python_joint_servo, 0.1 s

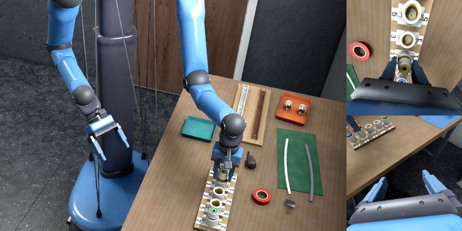R joints -5 -38 130 19 -45 153, 362 -142 880, 71 28 -65, 40 -92 3, 94. L joints -4 24 83 0 -106 144, 575 182 875, 0 0 -100, -64 -77 -1, 41. Torso joints 696. Base. Camera 1441 -435 1959, -70 33 -63, 37 93 8
right.servo_j([-0.081, -0.665, 2.267, 0.325, -0.784, 2.667])
right.gripper.move(0.094)
left.servo_j([-0.070, 0.416, 1.446, -0.004, -1.858, 2.517])
left.gripper.move(0.041)
torso.move(0.696)
base.move(0.000, 0.000, 0.000)

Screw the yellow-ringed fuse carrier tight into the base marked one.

right.servo_j([-0.082, -0.664, 2.267, 0.324, -0.784, 2.668])
left.servo_j([-0.070, 0.415, 1.446, -0.004, -1.857, 2.517])
left.gripper.move(0.001)
